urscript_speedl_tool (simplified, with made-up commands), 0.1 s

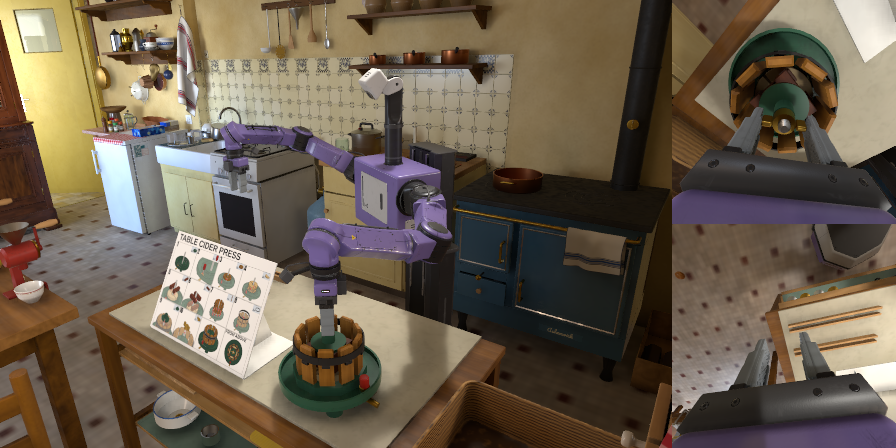R -394 509 1782, 0 100 0, 76 0 -65, 44. L -42 605 967, 0 100 0, -1 0 100, 57. Base. Camera 794, -1 35 94, 100 4 0

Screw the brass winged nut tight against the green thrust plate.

right: speedl(in_tool([0.000, 0.000, 0.000, 0.00, 0.00, 0.00]), a=5)
right: rq_move(137)
left: speedl(in_tool([0.000, 0.000, 0.000, 0.00, 0.00, 0.00]), a=5)
left: rq_move(59)
set_base([0.000, 0.000, 0.00])
